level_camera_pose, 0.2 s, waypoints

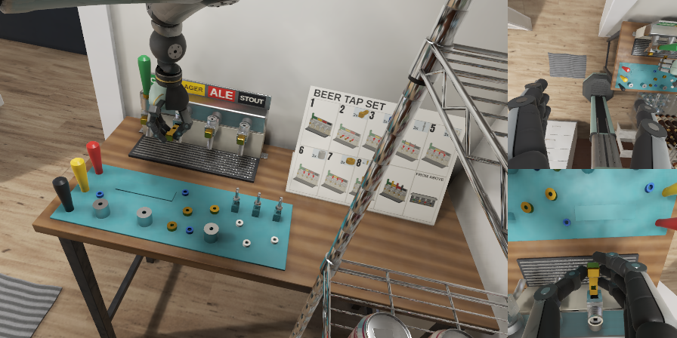R -152 532 715, -2 100 0, -99 -2 13, 15, tips 0 -16 145, 23 9 145, 0 17 147, -23 14 146. L -573 128 760, 0 100 0, 98 0 -17, 126, tips 0 76 145, 23 -74 147, 0 -74 147, -23 -74 147. Base. Camera 671, 8 66 75, 99 -12 0
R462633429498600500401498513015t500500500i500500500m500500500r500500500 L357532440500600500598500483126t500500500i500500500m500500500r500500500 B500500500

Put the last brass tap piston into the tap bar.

R462634431498600500401498513000t500504498i500501501m500491497r500497499
